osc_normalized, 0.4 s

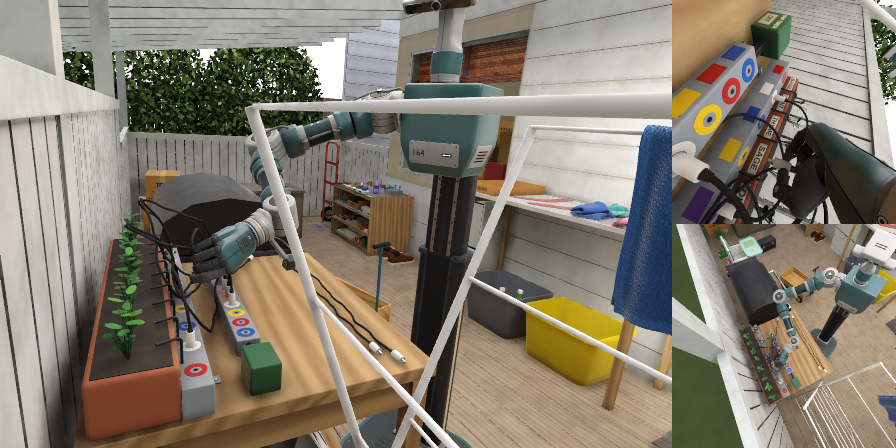R 659 -179 118, 65 -62 -44, 69 73 0, 2, tips 17 34 106, 18 58 108, 7 45 63, -10 43 56, -22 42 51. Base. Camera 1053 484 421, -76 -61 -25, -64 77 6

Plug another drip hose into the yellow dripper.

[0.053, -0.045, -0.200, -0.018, -0.033, -0.006, 1.00, 0.000, 0.000, 0.000, 0.000, 0.000, 0.000, 0.000, 0.000, 0.000, 0.000, 0.000, 0.000, 0.000, 0.000, 0.000, 0.000, 0.000, 0.000]
